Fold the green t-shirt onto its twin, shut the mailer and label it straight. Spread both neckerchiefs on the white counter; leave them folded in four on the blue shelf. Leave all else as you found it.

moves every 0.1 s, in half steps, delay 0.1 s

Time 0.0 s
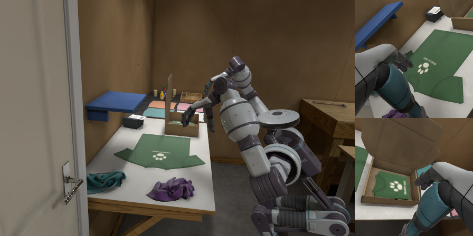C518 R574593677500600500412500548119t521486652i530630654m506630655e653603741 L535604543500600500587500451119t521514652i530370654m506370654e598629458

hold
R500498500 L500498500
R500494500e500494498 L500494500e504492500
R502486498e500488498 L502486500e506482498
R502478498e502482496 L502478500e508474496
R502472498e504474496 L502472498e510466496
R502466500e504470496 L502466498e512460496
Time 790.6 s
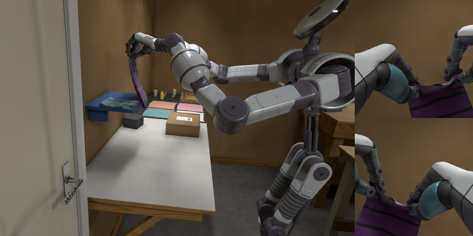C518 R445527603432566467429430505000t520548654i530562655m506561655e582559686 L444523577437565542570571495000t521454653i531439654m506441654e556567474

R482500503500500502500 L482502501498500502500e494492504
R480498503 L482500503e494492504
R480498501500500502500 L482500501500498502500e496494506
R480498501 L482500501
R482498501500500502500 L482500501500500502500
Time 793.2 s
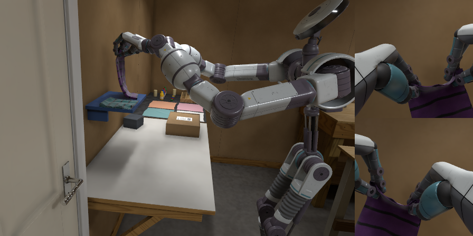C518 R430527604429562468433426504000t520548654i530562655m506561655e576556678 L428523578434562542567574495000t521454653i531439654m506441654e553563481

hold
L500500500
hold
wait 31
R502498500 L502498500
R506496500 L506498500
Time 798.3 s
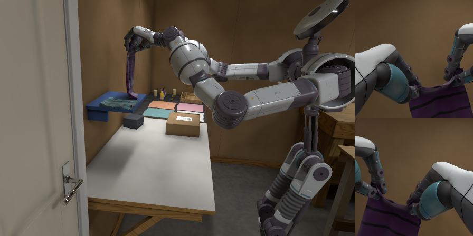C518 R445519603431564467431428505000t520548654i530562655m506561655e580555685 L443516577437565542570572495000t521454653i531439654m506441654e554562474

R522486498 L520486499
R522484498 L520484499
R522486498500500498500 L522484498500500498500
R524488498 L522486500
R524488498 L522486498
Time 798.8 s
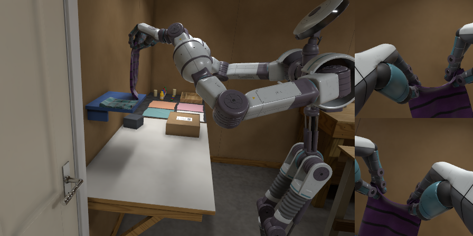C518 R451515602432565467430429506000t520548654i530562655m506561655e582553688 L448512577437566542570571495000t521454653i531439654m506441654e554561473

R522490498 L520490499
R518492499 L518492499
R516492499 L516492499
R514494499 L514494499
R512496499 L510496499
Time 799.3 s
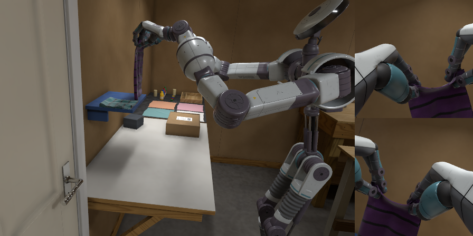C518 R457513602432565467430429506000t520548654i530562655m506561655e584553690 L453509576438566542571571495000t521454653i531439654m506441654e554560471

R508498499 L508498499
R504498500 L504498500
hold
hold
hold
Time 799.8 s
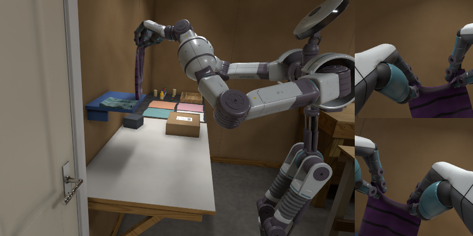C518 R458512602432565467430429506000t520548654i530562655m506561655e584553691 L454509576438566542571571495000t521454653i531439654m506441654e555560471

hold
hold
hold
hold
hold
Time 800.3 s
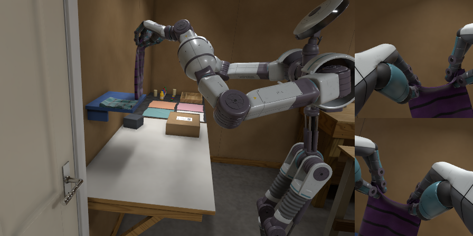C518 R458512602432565467430429506000t520548654i530562655m506561655e584553691 L454509576438566542571571495000t521454653i531439654m506441654e555560471

hold
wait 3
R500502500 L500502500
R500506500 L500506500
R498508500502500500500 L498508500
R498510500 L498510500
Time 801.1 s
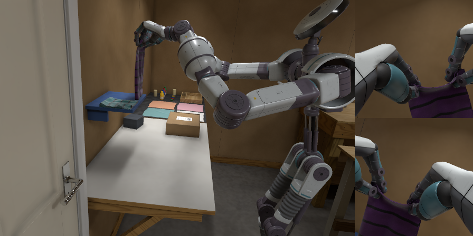C518 R458513602432565467430429506000t520548654i530562655m506561655e584553691 L454510576438566542571571495000t521454653i531439654m506441654e555560471

R496510500 L496510500
R494512500 L494512500
R490510501 L492510501
R488510501 L488510501e500502498
R486512501e498498500 L486512501
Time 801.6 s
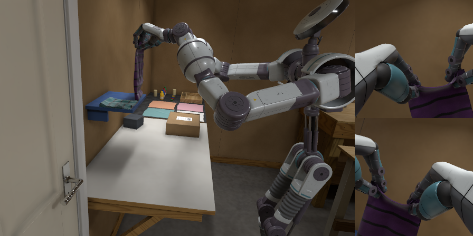C518 R456516602432566468430429505000t520548654i530562655m506561655e584554690 L453512576438566542571571495000t521454653i531439654m506441654e555562471

R484512501 L484514499500498500500
R482508503 L484510501
R484510501 L484510501
R484512501 L486512501
R484512501 L486512501
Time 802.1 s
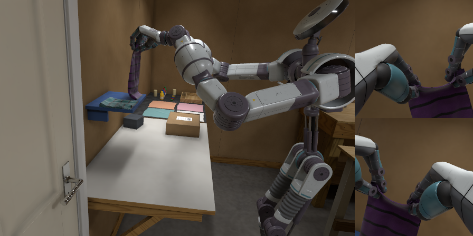C518 R452519602432566468430429505000t520548654i530562655m506561655e583554689 L449515577437566542571571495000t521454653i531439654m506441654e555563472

R484512501 L486512501500500502500
R486512501 L486512501
R486512501500500502500 L486512501
R486512501 L486510501
R486512501 L486512501
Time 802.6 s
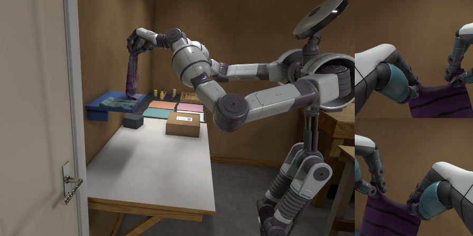C518 R448522603431565468430429505000t520548654i530562655m506561655e582556688 L445518577437565542570571495000t521454653i531439654m506441654e555564473

R486510501 L486510501
R484512501 L486512501500500502500
R484512501 L486512501
R486512501500500502500 L488512501
R488508501 L490508501e500498500
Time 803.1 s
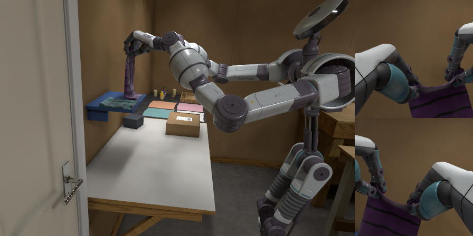C518 R444525603431565468430429505000t520548654i530562655m506561655e581557686 L441522577436565542570572495000t521454653i531439654m506441654e555566475

R490508501 L492508501e502498498
R494506500 L492506501
R496506500 L494508500
R496504500 L496506500
R496502500
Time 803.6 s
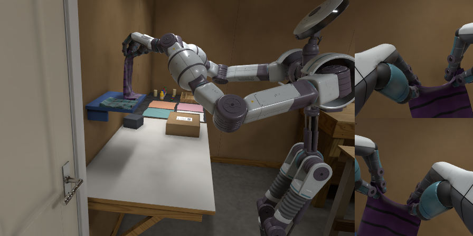C518 R442527603431565468431428505000t520548654i530562655m506561655e581558685 L439523577436565542570572495000t521454653i531439654m506441654e555566475

hold
hold
hold
L500500500
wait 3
R498502500 L498502500
R494504500 L494504500500500502500
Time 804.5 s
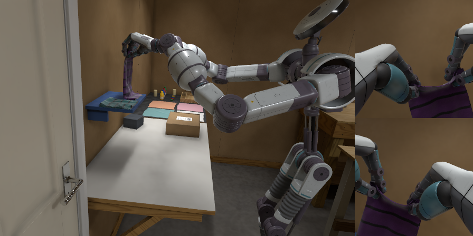C518 R442527603431564468431428505000t520548654i530562655m506561655e581558684 L439524577436565542569572495000t521454653i531439654m506441654e555566475

R492506501500500502500 L492506501
R490506501 L490508501
R488508501 L488508501500500502500
R486508501500500502500 L486510501
R484512501 L484512501502500502500
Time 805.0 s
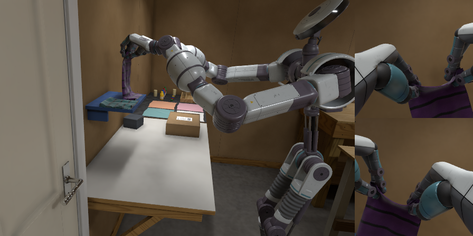C518 R439528603430564468432427504000t520548654i530562655m506561655e580559683 L436525577435564542568573495000t521454653i531439654m506441654e555566476

R482514503500500502500 L484514503502500502500
R482516503498500504500 L482516503500500504500
R480518503 L480516503
R478518502500500502500 L480518503500500504500
R480516501500500504500e493504490 L480516501
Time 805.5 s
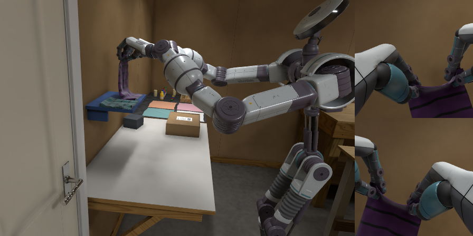C518 R434532604429562467433426505000t520548654i530562655m506561655e579562681 L432529578434562543567574495000t521454653i531439654m506441654e555569478

R480518501 L480520499500500502500
R480518501500502502500 L480518501500500504500
R480516501500502504500 L480518503
R480518501 L482518503500500504500
R480520501500500504500 L482520501
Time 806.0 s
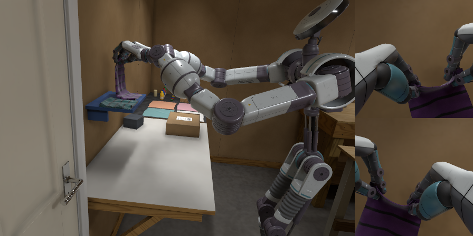C518 R429537604427560468435424505000t520548654i530562655m506561655e577564678 L426533579432560543565576495000t521454653i531439654m506441654e555571481

R480518501500500504500 L482520501500500504500
R480520501500500504500 L480520499500500504500
R480518501500500504500 L478520502500500506500
R478520502500500506500 L478518502
R478520502 L480520501500500504500e499506512
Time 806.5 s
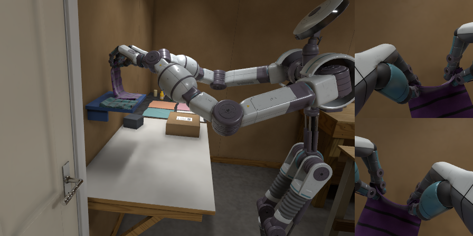C518 R424541605425558468438422504000t520548654i530562655m506561655e576567674 L421539579430557543562579495000t521454653i531439654m506441654e555573484

R480520501498500504500 L480520501500500506500e501508512
R482518503500500506500 L482520501e503512514
R484522501500500506500 L486524501502498504500e503516516
R486524501500502504500 L488524501500498506500e505518514
R490524501500500504500 L492526501500500506500e507522514
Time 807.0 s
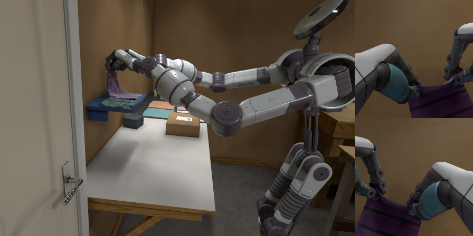C518 R418547605423555468441419504000t520547654i530562655m506561654e575570670 L416544579428554543559581496000t521454653i531439654m506441654e555575488

R492522501500500506500 L494522500e507522512
R494524500 L498522500500500504500e507524512
R496526498500500504500 L498524500500500506500e509526509
R496516500500500506500 L498520500e509522509
R498518500 L500518500500500504500
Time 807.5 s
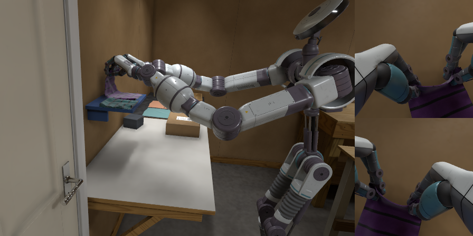C518 R417553605421552468445417504000t520547654i530562655m506561654e575576666 L415550579425551543555584496000t521454653i531439654m506441654e557581490

R500518500500502504500 L500520500
R500514500 L500514500500500504500
R500512500500500502500 L500508500
R498508502 L500510500
L500506500
